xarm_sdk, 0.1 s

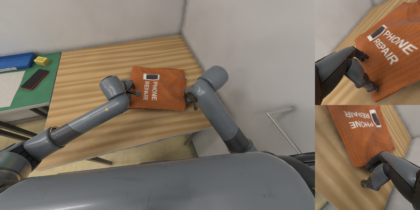R 403 -210 42, -28 -21 -94, 90 29 -33, 35, tips 17 21 123, 26 72 125, 6 72 124, -15 72 121. L 509 98 21, 0 1 -100, -99 12 0, 92, tips 17 7 123, 29 -101 125, 6 -102 125, -18 -102 121. Base. Camera 116 -7 564, 50 -5 -86, -10 -99 0
right.set_servo_cartesian([403.1, -210.5, 42.2, -160.4, 5.9, 109.9])
right.set_gripper_position(307)
right.move_thumb(16.8, 21.0, 123.5)
right.move_index(25.8, 72.1, 124.6)
right.move_middle(5.6, 72.3, 124.2)
right.move_ring(-14.8, 72.2, 120.7)
left.set_servo_cartesian([509.2, 97.5, 21.4, 179.9, 0.3, -97.1])
left.set_gripper_position(813)
left.move_thumb(17.0, 6.6, 123.1)
left.move_index(28.5, -101.0, 125.2)
left.move_middle(5.6, -102.3, 124.6)
left.move_ring(-17.5, -101.8, 121.4)
base.move(0.0, 0.0, 0.0)

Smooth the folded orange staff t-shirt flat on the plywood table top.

right.set_servo_cartesian([404.5, -212.2, 37.9, -163.1, 4.3, 109.6])
right.set_gripper_position(309)
right.move_thumb(16.7, 20.3, 123.1)
right.move_index(25.9, 72.0, 124.6)
right.move_middle(5.6, 72.4, 124.2)
right.move_ring(-14.8, 72.3, 120.6)
left.set_servo_cartesian([509.2, 98.0, 17.7, 180.2, 0.4, -97.1])
left.set_gripper_position(794)
left.move_thumb(18.4, 4.2, 123.5)
left.move_index(28.2, -101.9, 125.2)
left.move_middle(5.6, -102.5, 124.8)
left.move_ring(-17.6, -102.0, 121.4)
